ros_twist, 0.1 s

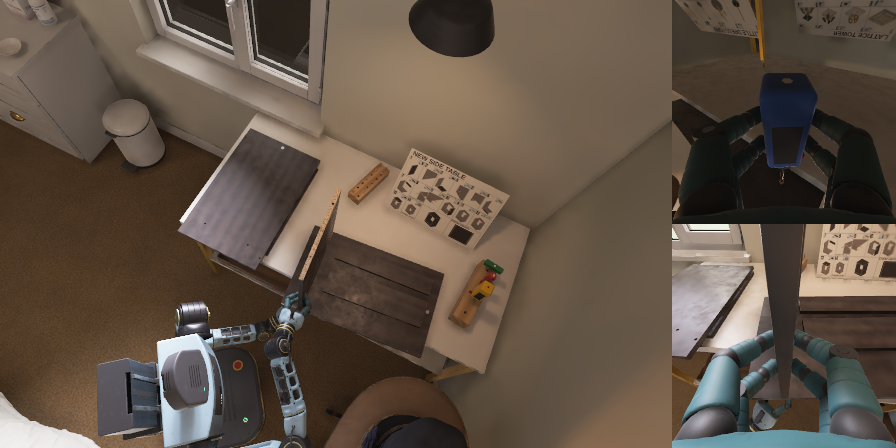R 456 221 889, 50 76 -42, 83 -55 0, 7, tips 18 -12 130, 19 12 131, -19 12 130, -19 -12 130. L 487 273 578, 91 32 25, -32 95 -2, 34, tips 18 26 131, 19 -24 130, -19 -25 130, -19 26 131. Base. Camera 367 -158 2448, 16 37 -91, 97 -22 8

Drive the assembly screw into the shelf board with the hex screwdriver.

right_twist: {linear: {x: 0.000, y: 0.000, z: 0.000}, angular: {x: 0.00, y: 0.00, z: 0.00}}
right_gripper: {position: 0.000}
right_thumb: {thumb_x: 0.000, thumb_y: 0.000, thumb_z: 0.000}
right_index: {index_x: 0.000, index_y: 0.000, index_z: 0.000}
right_middle: {middle_x: 0.000, middle_y: 0.000, middle_z: 0.000}
right_ring: {ring_x: 0.000, ring_y: 0.000, ring_z: 0.000}
left_twist: {linear: {x: 0.000, y: 0.000, z: 0.000}, angular: {x: 0.00, y: 0.00, z: 0.00}}
left_gripper: {position: 0.019}
left_thumb: {thumb_x: 0.000, thumb_y: 0.000, thumb_z: 0.000}
left_index: {index_x: 0.000, index_y: 0.000, index_z: 0.000}
left_middle: {middle_x: 0.000, middle_y: 0.000, middle_z: 0.000}
left_ring: {ring_x: 0.000, ring_y: 0.000, ring_z: 0.000}
cmd_vel: {linear: {x: 0.000, y: 0.000}, angular: {z: 0.00}}
